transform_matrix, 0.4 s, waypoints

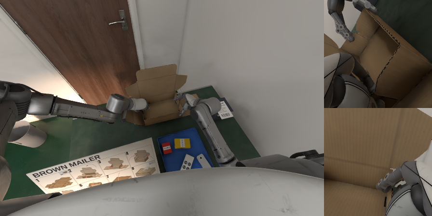R 533 -174 66, 8 47 -88, 100 0 9, 95, tips 10 -3 135, 25 108 136, 10 109 135, -12 109 131. L 564 51 35, 34 5 -94, -13 99 0, 0, tips 19 -44 122, 20 -58 123, 7 -49 66, -11 -46 60. Base. Head -9 57. Camera 120 -10 729, 53 -8 -84, -15 -99 0
right matrix: -0.041 0.996 0.081 0.533 0.884 -0.001 0.467 -0.174 0.465 0.090 -0.881 0.066; gripper: 0.095; thumb: 0.010 -0.003 0.135; index: 0.025 0.108 0.136; middle: 0.010 0.109 0.135; ring: -0.012 0.109 0.131
left matrix: -0.930 -0.129 0.345 0.564 -0.121 0.992 0.047 0.051 -0.348 0.002 -0.938 0.035; gripper: 0.000; thumb: 0.019 -0.044 0.122; index: 0.020 -0.058 0.123; middle: 0.007 -0.049 0.066; ring: -0.011 -0.046 0.060
base: 0.000 0.000 0.000
head: -0.150 1.001

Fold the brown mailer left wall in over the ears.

right matrix: -0.029 0.998 0.056 0.532 0.883 -0.001 0.470 -0.173 0.469 0.063 -0.881 0.059; gripper: 0.098; thumb: 0.009 -0.006 0.134; index: 0.025 0.110 0.136; middle: 0.006 0.109 0.135; ring: -0.011 0.106 0.131
left matrix: -0.932 -0.128 0.340 0.563 -0.119 0.992 0.045 0.053 -0.343 0.002 -0.939 0.037; thumb: 0.019 -0.043 0.122; index: 0.020 -0.059 0.123; middle: 0.007 -0.049 0.068
base: 0.001 0.000 0.000
head: -0.168 0.996
